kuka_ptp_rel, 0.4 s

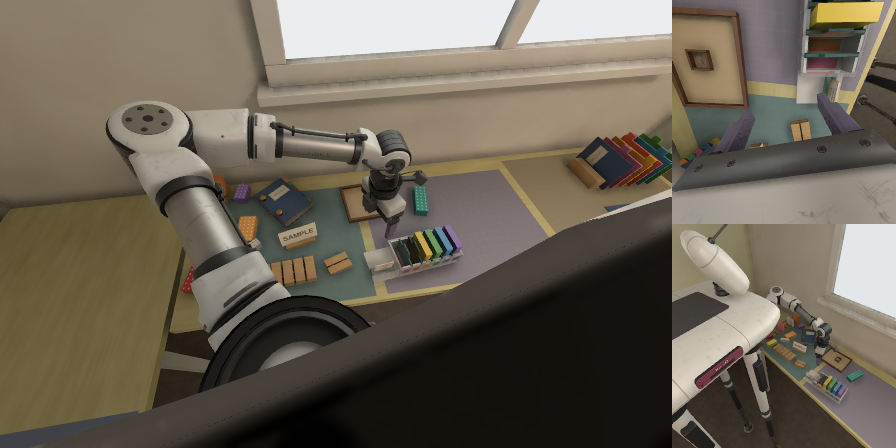R joints -23 104 98 126 -96 -72 -19, 540 -256 121, 0 -5 -100, -99 -12 1, 88. Torso joints 634. Base. Head -20 56. Camera 236 -25 648, 52 -19 -83, -35 -94 0

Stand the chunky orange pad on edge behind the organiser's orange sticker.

PTP_REL {A1 -14.27, A2 -0.33, A3 -0.21, A4 -0.90, A5 0.94, A6 2.37, A7 2.39}
